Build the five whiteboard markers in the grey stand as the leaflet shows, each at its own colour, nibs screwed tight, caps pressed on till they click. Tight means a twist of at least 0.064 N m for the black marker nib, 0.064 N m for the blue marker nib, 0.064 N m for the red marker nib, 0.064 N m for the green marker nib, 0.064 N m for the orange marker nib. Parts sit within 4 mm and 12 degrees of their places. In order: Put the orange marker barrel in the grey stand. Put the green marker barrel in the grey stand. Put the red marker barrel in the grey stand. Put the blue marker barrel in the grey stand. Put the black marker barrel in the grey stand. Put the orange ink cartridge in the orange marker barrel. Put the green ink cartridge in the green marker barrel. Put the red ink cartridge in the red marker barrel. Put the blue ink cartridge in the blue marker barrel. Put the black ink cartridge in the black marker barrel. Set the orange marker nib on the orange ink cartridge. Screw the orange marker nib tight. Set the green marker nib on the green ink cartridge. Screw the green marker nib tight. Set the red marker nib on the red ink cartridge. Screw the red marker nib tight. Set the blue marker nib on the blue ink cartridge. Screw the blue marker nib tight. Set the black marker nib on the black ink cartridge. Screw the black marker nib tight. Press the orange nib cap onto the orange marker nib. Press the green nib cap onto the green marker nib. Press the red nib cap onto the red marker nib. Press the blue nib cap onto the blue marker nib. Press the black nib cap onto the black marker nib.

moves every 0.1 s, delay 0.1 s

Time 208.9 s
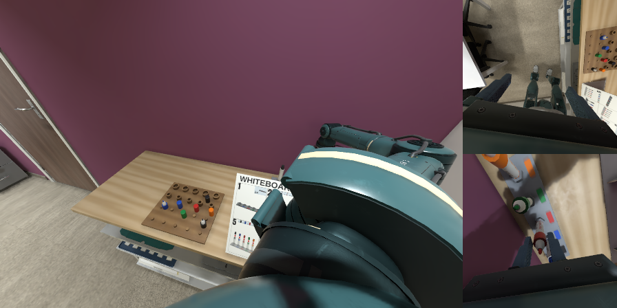C536 R596632386500600499454500411034e596557313 L404555257501600500561499579110e390511184 E448536

R500499499500496500500
R500499500500478500500
R500500500500458500500
R500500500501448500500
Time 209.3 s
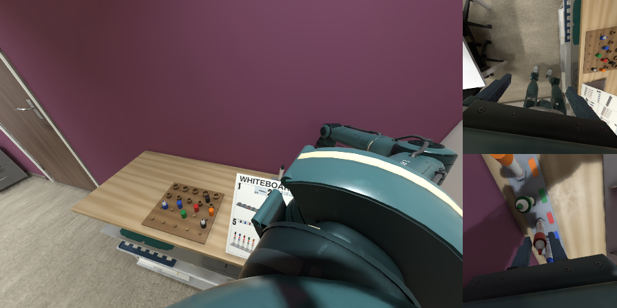C536 R596632386500600500467500406034e596557313 L404555257501600500561499579110e390511184 E448536

R499500500501447500500
R500499500500447500500e500502499
R500500500500446500500
R500500500500446500500
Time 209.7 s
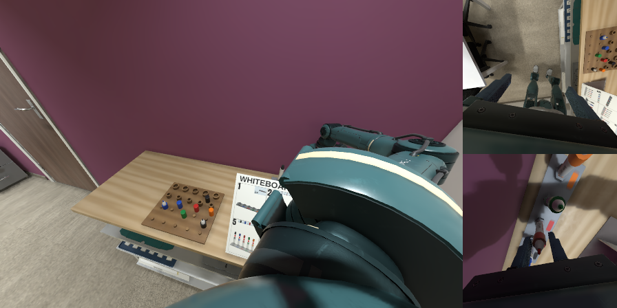C536 R596631386500600500543500410034e597557313 L404555257501600500561499579110e390511184 E448536

R500500500501446500500
R500500500501447500500
R500500500500447499500
R500500501500446499500e499502500
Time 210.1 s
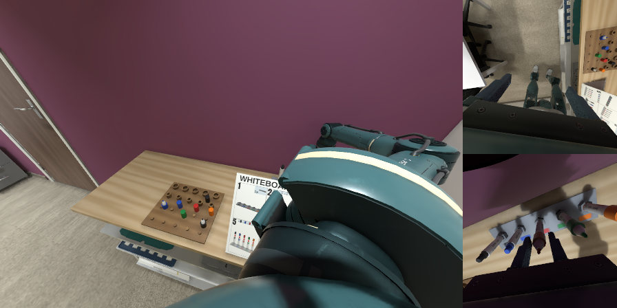C536 R596631386500600500595500469034e597556313 L404555257501600500561499579110e390511184 E448536

R500500501501446500500
R500500500500447500500
R500499499500447500500
R499499500500446500500
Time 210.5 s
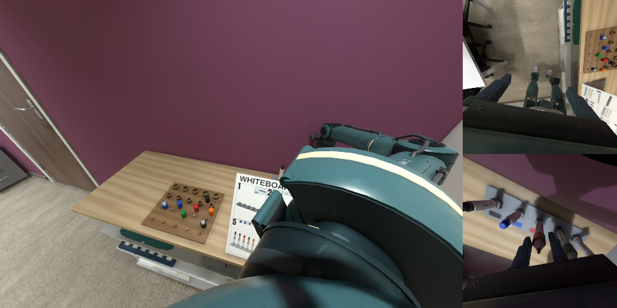C536 R596631386500600500593500538034e596557313 L405555257501600500561499579110e390511184 E448536

R500500500501446500500
R500500500501447500500e500503500
R500500500501447499500
R500500500501447499500
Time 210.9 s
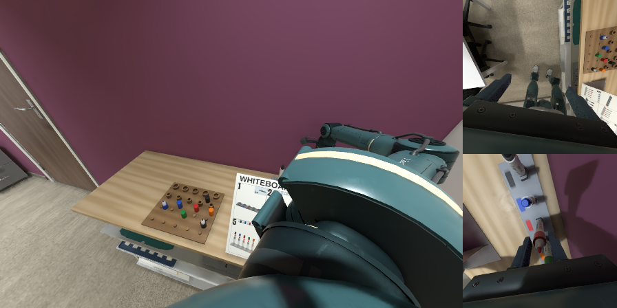C536 R595631386500600500528500596034e597557313 L404555257501600500561499579110e390511184 E448536

R500500500500450500500
R500500500500468500500
R500500500
hold
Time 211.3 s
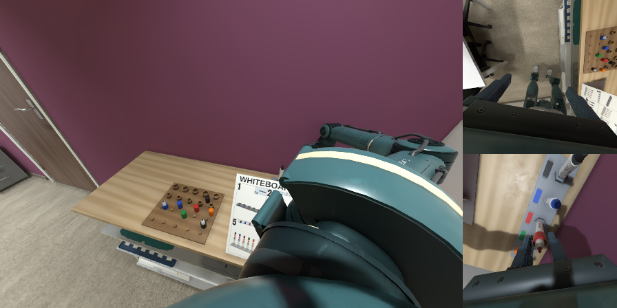C536 R595631386500600500465500594034e596557314 L404556257501600500561499579110e390511184 E448536

R500500500500500500486
hold
hold
hold
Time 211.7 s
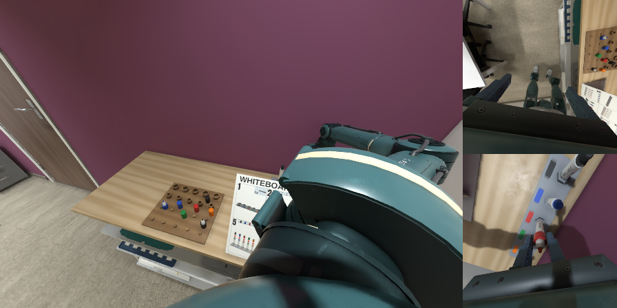C536 R595632386500600500461500592025e596556313 L404556257501600500561499579110e390511184 E448536

R500500500500504500500
R500500500500523500495e500504500
R500500500500543500500
R500500500500552500500
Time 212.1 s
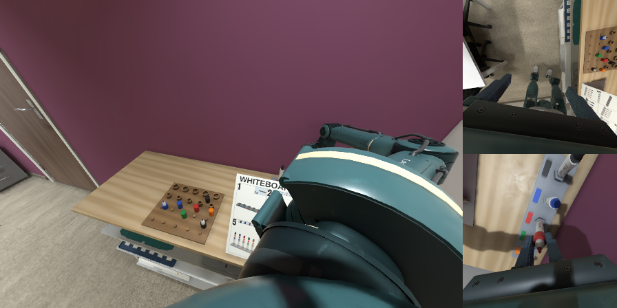C536 R595632386500600500474500597024e596557313 L404556257501600500561499579110e390511184 E448536

R500500500500553501500
R500500500500553501500
R500500500499553500500e500502499
R500500500499554500500
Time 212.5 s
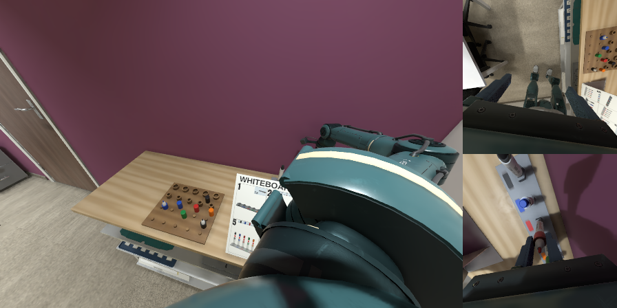C536 R596632386500600500541500591024e597557313 L404556257501600500561499579110e390511184 E448536

R500500500500554500500
R500500500500553501500
R500500500500553501500
R499501500499554500500e499503500
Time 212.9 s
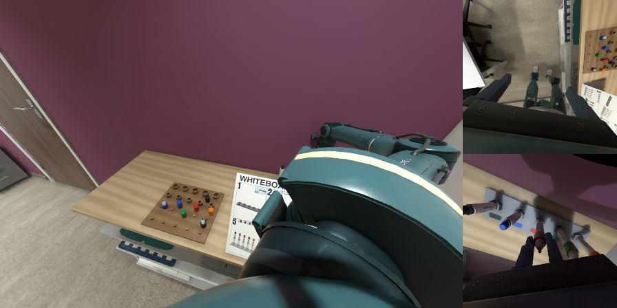C536 R596631386500600500594500533024e597556313 L404554257501600500561499579110e390511184 E448536

R499501500499554500500
R500501500500553501500
R500501500500553501500
R500501500500554501500
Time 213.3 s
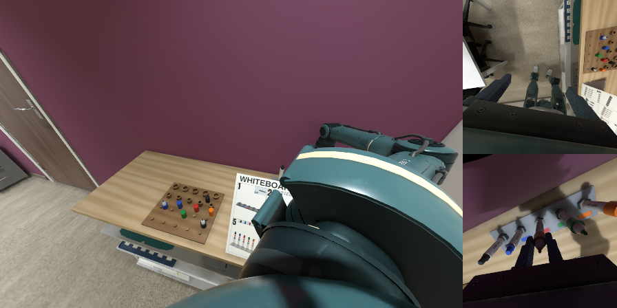C536 R595631386501600500589499455024e597557313 L405555257501600500561499579110e390511184 E448536

R500501500500554500500e500503500
R500501500500553501500
R500501500500553501500
R500501500500554501500
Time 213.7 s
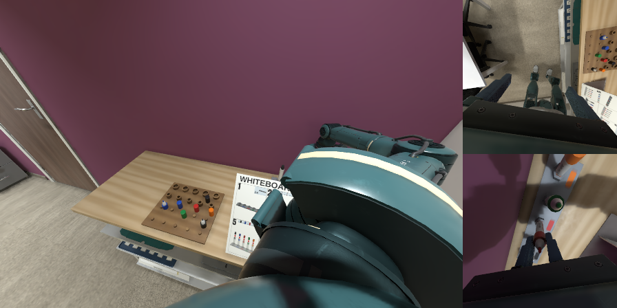C536 R595632386500600500520500402024e596557313 L405555257501600500561499579110e390511184 E448536

R500501500499550500500e499502501
R500501500499531500500
R500501500500511500500
hold
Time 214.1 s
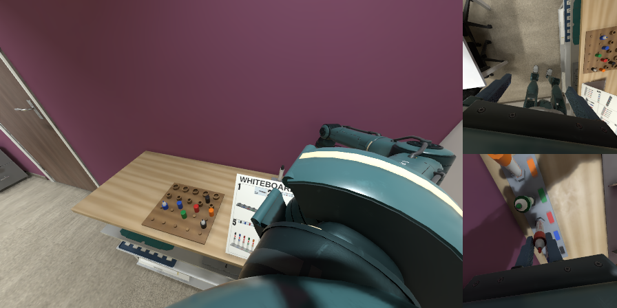C536 R595632386500600500456500410024e596558313 L405556257501600500561499579110e390511184 E448536

hold
R500501500500500500510
hold
hold
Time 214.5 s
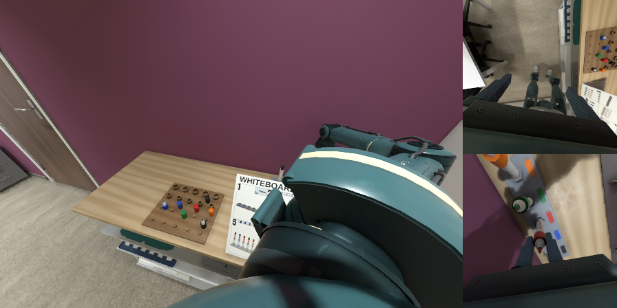C536 R595632386500600500454500411024e596558313 L404556257501600500561499579110e390512184 E448536

hold
R500499500500496501500
R500499500500478500500
R500500500500458500500
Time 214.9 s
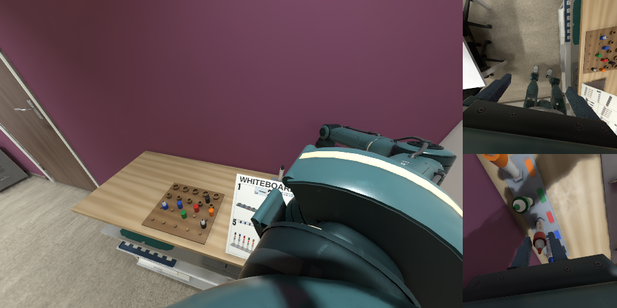C536 R595632386500600500456500410034e596558313 L404556257501600500561499579110e390511184 E448536

R500500500500448500500
R500500500501447500500
R500500501501446500500e500503500
R500500500500446500500
